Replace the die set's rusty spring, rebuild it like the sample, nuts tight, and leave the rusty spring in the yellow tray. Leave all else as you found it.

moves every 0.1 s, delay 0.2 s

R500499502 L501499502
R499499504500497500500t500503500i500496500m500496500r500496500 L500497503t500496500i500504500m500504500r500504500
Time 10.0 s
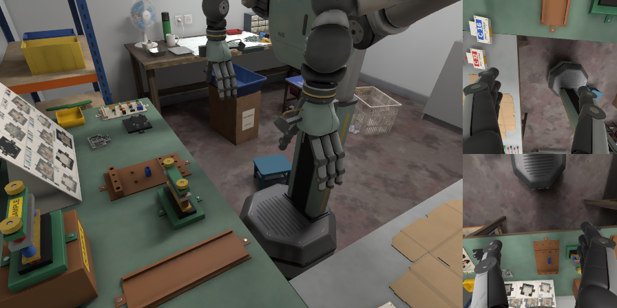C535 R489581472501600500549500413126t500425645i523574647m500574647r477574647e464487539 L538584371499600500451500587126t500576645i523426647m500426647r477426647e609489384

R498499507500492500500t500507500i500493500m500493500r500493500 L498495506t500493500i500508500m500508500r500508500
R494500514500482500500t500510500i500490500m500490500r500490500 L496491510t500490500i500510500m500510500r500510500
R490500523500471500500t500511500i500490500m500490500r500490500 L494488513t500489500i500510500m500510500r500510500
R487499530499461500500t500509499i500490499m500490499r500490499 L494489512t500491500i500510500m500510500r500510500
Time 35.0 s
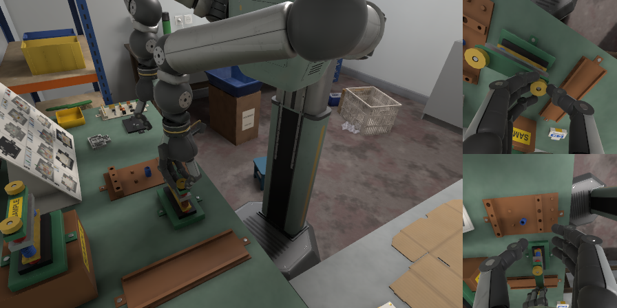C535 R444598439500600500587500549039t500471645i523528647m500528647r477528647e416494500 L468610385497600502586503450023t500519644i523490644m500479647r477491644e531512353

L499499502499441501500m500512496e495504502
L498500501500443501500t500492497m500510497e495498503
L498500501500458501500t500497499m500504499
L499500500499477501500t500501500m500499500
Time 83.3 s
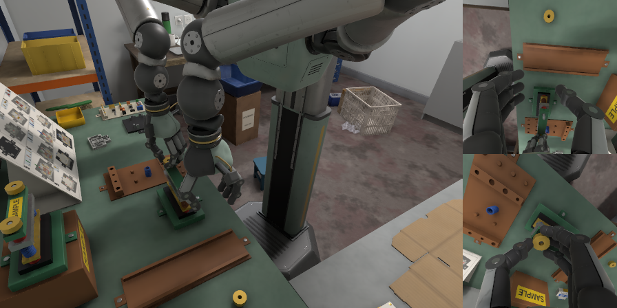C535 R456610408504600499596496474023t500481644i523510644m500522647r477512644e426502469 L489600359503600502413504450052t500536645i523466646m500466647r477466646e554496349

R502499501500440499500i500497499m500484495e515486491
R502499501501440500500
R502498501501440500500t500513495i500499500r500499500
R502498502500440500500m500484495e518485491
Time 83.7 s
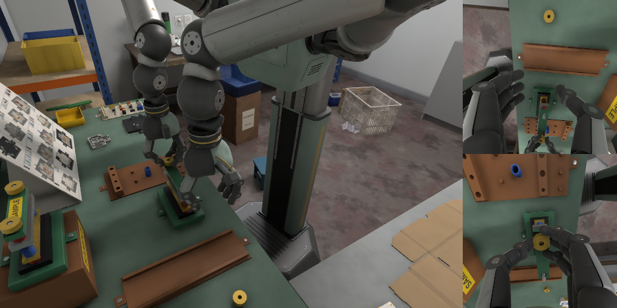C535 R456610408504600502580496559023t500482644i523508644m500522647r477510644e432495466 L489600359503600502413504450052t500536645i523466646m500466647r477466646e554496349

R502499502500440500500t500511496i500501500m500485495r500501500
R501499503500440500500r500501501e512492494
R501499503500442500500t500510497i500501501r500502501e502500498
R500499503501441500500i500501501m500486496e502500498
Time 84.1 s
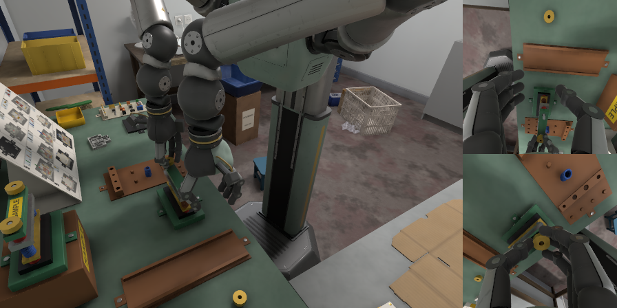C535 R457610407500600504503496600023t500482644i523508644m500522647r477509644e440488461 L489599359503600502413504450052t500536645i523466646m500466647r477466646e554496349

R499499503501441500500t500510497e501500499
R499499502500441500500t500510497i500501500
R499499502500440500500t500509497m500488496r500501500
R499499502500441501500t500508497i500502500
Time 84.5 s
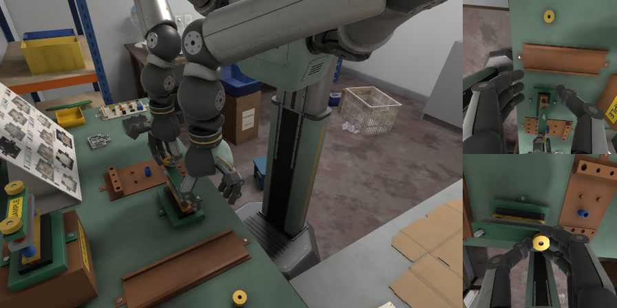C535 R457610408497600503425496566023t500481645i523509644m500521647r477511644e441487461 L489600359503600502413504450052t500536645i523466646m500466647r477466646e554496349

R499499502500442500500t500507498r500502501
R498499501500441500500
R498499501500445500500t500505498m500492497r500501500
R498499501500461500500t500502499i500499500m500498499r500499499
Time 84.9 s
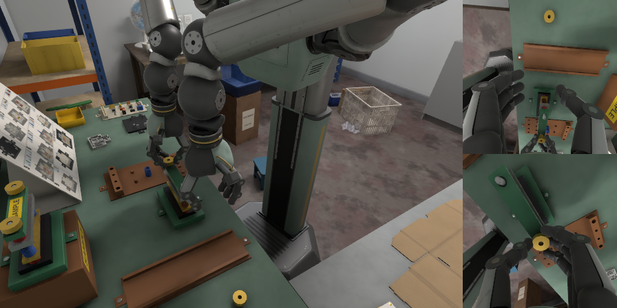C535 R457610408496600500402496483023t500480645i523511644m500521647r477512645e446482460 L489599359503600502413504450052t500536645i523466646m500466647r477466646e554496349

R499499500499481500500t500501500i500499500m500501500r500499499
R499499501499498500500t500501500i500501500m500502501r500501500
R499500501500514501500t500500499m500502500e490508501
R499500501500534500500t500500499i500502500m500502500r500502500e474521504
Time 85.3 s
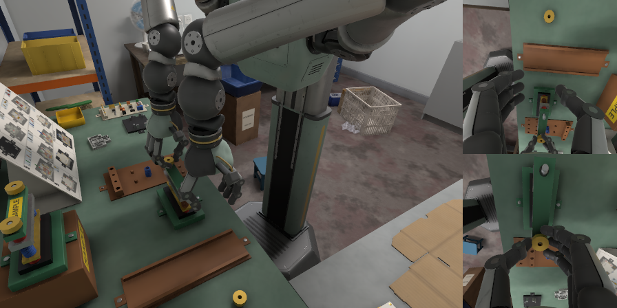C535 R457610408497600497421496439025t500478645i523510644m500521647r477512644e449479460 L489600359503600502413504451052t500536645i523466646m500466647r477466646e554496349

R500500501499551500500t500498499i500504500m500504500r500504500e464532506
R499500501500558500500t500494500i500510501m500506500r500510501
R499500501500558500500t500494500i500511502m500504500r500510502
R501499501500559500500i500510502m500501500r500508502
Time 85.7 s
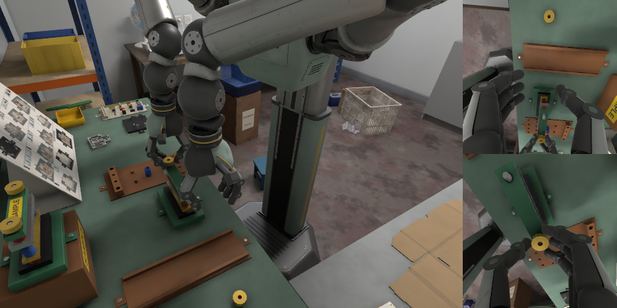C535 R457610408496600499400496492030t500477645i523513644m500524647r477515644e440487463 L489600359503600502413504450052t500536645i523466646m500466647r477466646e554496349

R502499502500559500500t500499500m500499500r500505501
R501499502500559501500
R499500501500559501500i500502500
R500500501499559500500m500499500r500501500
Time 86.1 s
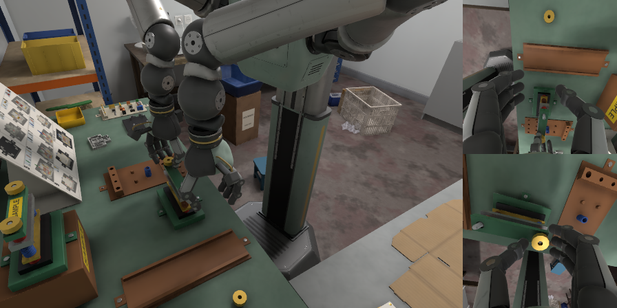C535 R457610408497600503431496573037t500472645i523524647m500527647r477524646e434495463 L489599359503600502413504451052t500536645i523466646m500466647r477466646e554496349

R500500501499559500500e489517504
R500499502500559500500
R500499502500559500500e492512504
R500499501500559500500e493508505
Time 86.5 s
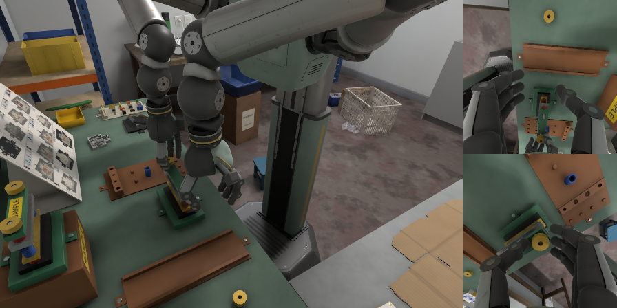C535 R457610408501600504514496599036t500472645i523525646m500526647r477525646e429502465 L489600359503600502413504451052t500536645i523466646m500466647r477466646e554496349

R500500502500559500500
R501500502499559500500
R500500502500559501500
R500499502500559500500e494513504
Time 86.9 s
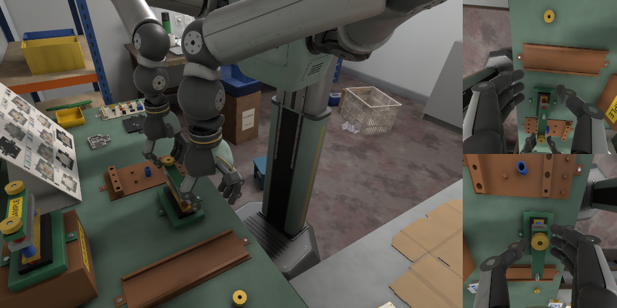C535 R457610408504600502586495551036t500472645i523525646m500526647r477525646e425507467 L489600359503600502413504451052t500536645i523466646m500466647r477466646e554496349

R501499501499558500500e496506504
R501499501500558500500e498500503
R501499502500557500500
R500499502500556500500e497507502
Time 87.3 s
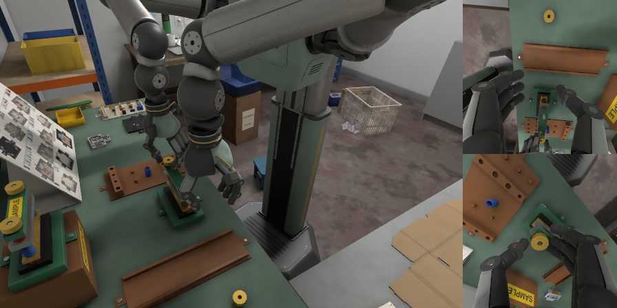C535 R457610408504600498594496466036t500472645i523525646m500526647r477525646e421513470 L489600359503600502413504450052t500536645i523466646m500466647r477466646e554496349

R500500501499557500500e500500500
R500500501499556500500
R501499502500556500500e502501497
R501499502500557500500e504498495
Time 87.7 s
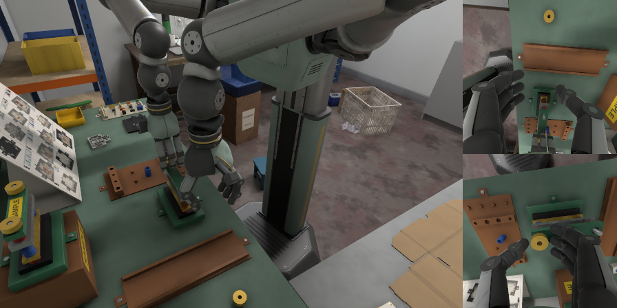C535 R456610408502600496535495407036t500472645i523525646m500526647r477525646e421513471 L489599359503600502413504451052t500536645i523466646m500466647r477466646e554496349

R501499501500557501500t500501500i500499500m500498500r500499500e505494494
R501499501500543500500t500505500i500496500m500495500r500496500
R500499501499524500500i500495500m500494500
R500500501499511500500t500505500i500495500m500494500r500495500
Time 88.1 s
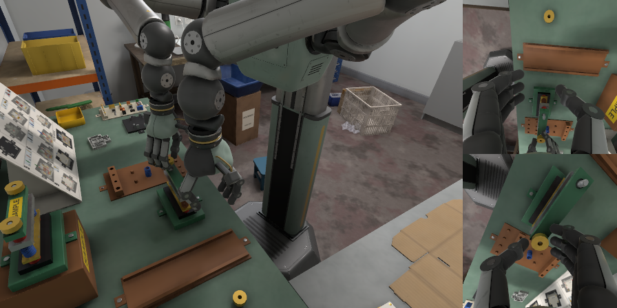C535 R457610408498600497455496411035t500473645i523525646m500525647r477525646e422512469 L489599359503600502413504451052t500536645i523466646m500466647r477466646e554496349

Rt500505500i500495500m500494499r500495500
Rt500500499i500495500m500499499
Rt500511496i500495498m500493497r500496498
Rt500526489i500489496m500485495r500489496
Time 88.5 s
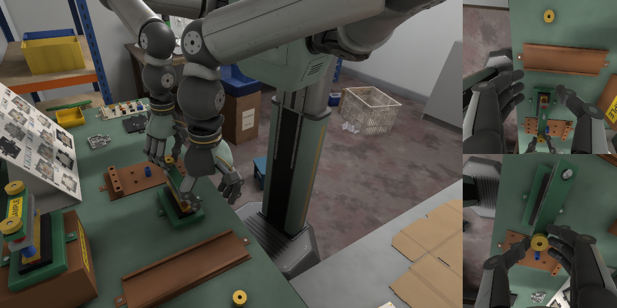C535 R457610408498600496442496419026t500477645i523519647m500521647r477519646e422513469 L489599359503600502413504451052t500536645i523466646m500466647r477466646e554496349

R500499501500496500500t500537480i500483493m500477492r500483493e502495499
R500498501500489500500m500477491e502494499
R499498499500472500500t500532482m500473490
R497498498500453500500t500525487i500498500m500475492r500498500
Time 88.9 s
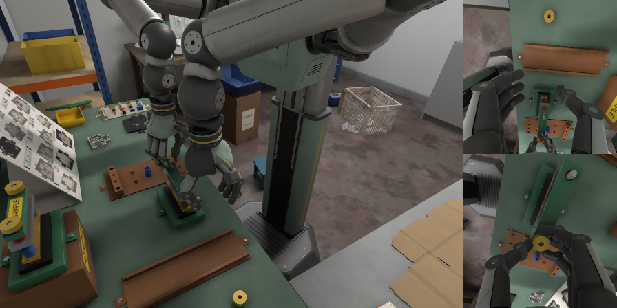C535 R457610409498600497446496416022t500483643i523506642m500522647r477507642e422513469 L489599359503600502413504451052t500536645i523466646m500466647r477466646e554496349

R497498497500443500500t500519491i500503502m500478493r500503502e502488502
R498498497500440500500t500515494i500506503m500480494r500506503
R499498497500440500500t500512496i500507503m500482495r500507503
R500498497500441500500t500509497i500507503m500484496r500507503e506487498
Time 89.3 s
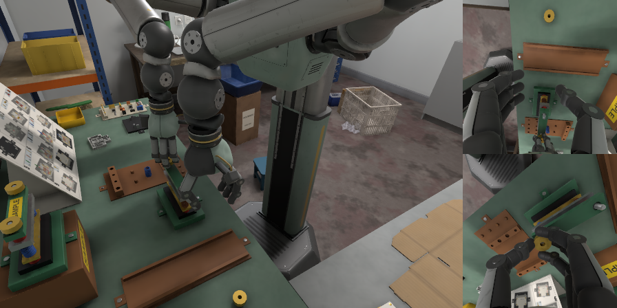C535 R457610409500600496513496401022t500484643i523502641m500524648r477503641e422509470 L489599359503600502413504451052t500536645i523466646m500466647r477466646e554496349

R501498497500440500500t500508497m500485496
R501499498500439500500t500508497i500504501m500486496r500504501e510486494
R501499498500439499500t500508497i500503501m500485496r500503501
R502499499500440500500e513485491
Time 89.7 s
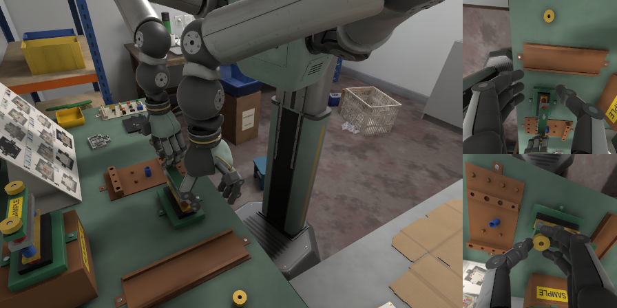C535 R456610408503600498585496447023t500481644i523510644m500522648r477510644e424504470 L489600359503600502413504450052t500536645i523466646m500466647r477466646e554496349

R502499499500440500500t500511496i500501500m500485495r500500501
R502499500500440500500t500513496i500499500m500484495r500498500
R502499500500440500500t500514495i500498499e517485490
R502499500500440500500r500498499
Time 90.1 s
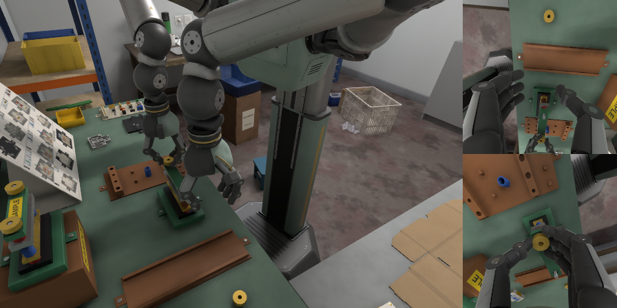C535 R456610408504600502594496534023t500480644i523512645m500521648r477512645e429497467 L489599359503600502413504450052t500536645i523466646m500466647r477466646e554496349

R502499501500440500500t500512496i500499500
R502499501500441500500t500510497i500500501m500486496r500501500e519485491
R501498501501440500500i500501501
R501498502501440500500t500509497m500487496e510494495
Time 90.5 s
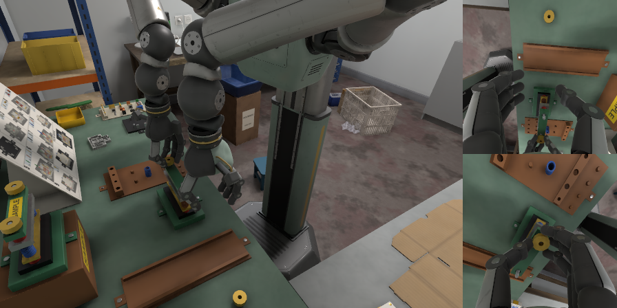C535 R456610408501600504533496594023t500481644i523510644m500522648r477510644e436491463 L489600359503600502413504450052t500536645i523466646m500466647r477466646e554496349

R501499502500440500500t500508498i500502500m500488496r500502501e499503499
R500499502500441500500t500506498r500502501
R500499502500441500500e502498499
R500499502500441500500t500506498i500501500m500487496r500502500
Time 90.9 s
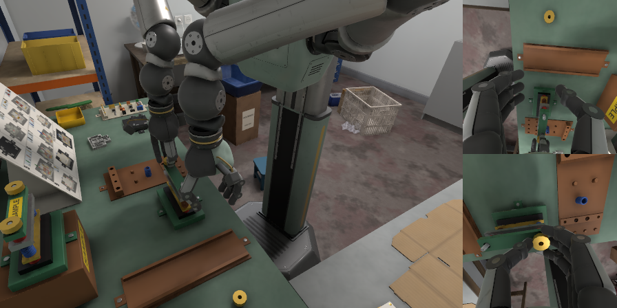C535 R457609408498600504446496584024t500481645i523512645m500522648r477512645e441487461 L489600359503600502413504450052t500536645i523466646m500466647r477466646e554496349

R500499502500440500500t500507498r500501500
R499499501500441500500t500509497m500487496
R499498501500441500500t500510497i500499500m500486496r500499500
R499498502500443500500
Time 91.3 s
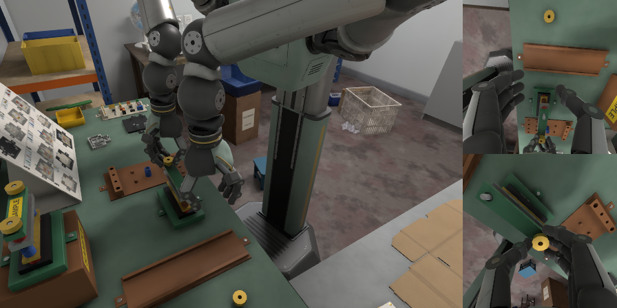C535 R457609408496600501401496511024t500480645i523513645m500521648r477514645e444484461 L489599359503600502413504451052t500536645i523466646m500466647r477466646e554496349

R499499501500457500500
R499499501500475500500
R499498501500489500500
R499497500t500509497i500501500m500488496
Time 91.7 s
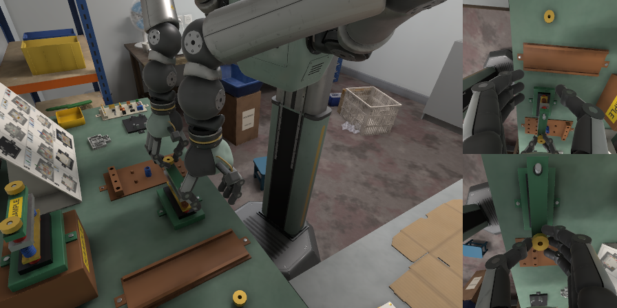C535 R457609408497600498419496442023t500480645i523512645m500520648r477513645e449480461 L489599359503600502413504450052t500536645i523466646m500466647r477466646e554496349

R499496500t500508497m500489496r500501500
R499495501
R499492501
R500488501t500510497m500488496
